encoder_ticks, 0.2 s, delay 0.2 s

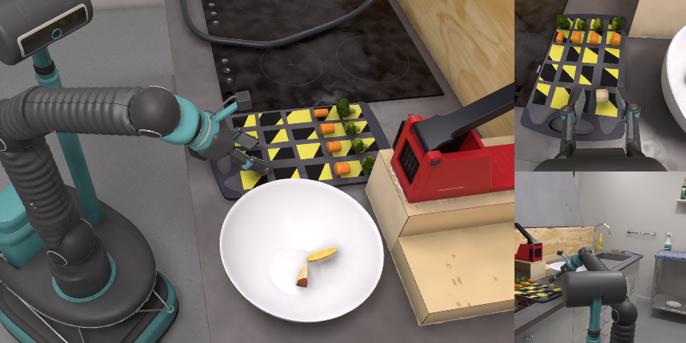R joints -12 -9 77 31 74 141, 471 204 970, 45 59 -67, 80 -60 0, 51. Torso joints 67. Camera 803 -348 1708, -32 55 -78, 83 56 6
1912,1943,2927,2395,2893,3652,51,67

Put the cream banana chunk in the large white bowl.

1899,1932,2995,2397,2838,3632,22,67
